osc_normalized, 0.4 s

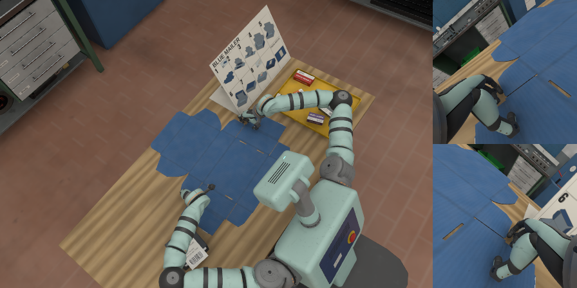R 591 -297 2, -10 16 -98, 99 -4 -11, 29, tips 13 11 91, 13 69 91, 6 36 62. L 583 119 2, -9 -17 -98, -99 -8 10, 29, tips 13 -11 90, 13 -68 91, 5 -37 63. Base. Camera 76 407 1423, 36 -34 -87, -80 -59 -10

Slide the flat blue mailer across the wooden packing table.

[-0.320, -0.018, 0.000, -0.004, -0.001, 0.044, 0.30, 0.000, 0.000, 0.000, -0.001, -0.006, -0.001, 0.000, 0.000, 0.000, -0.396, -0.022, -0.002, -0.001, 0.000, 0.047, 0.30, 0.000, 0.000, 0.000, 0.000, 0.000, 0.000, 0.000, 0.000, 0.000, 0.000, 0.000, 0.000]
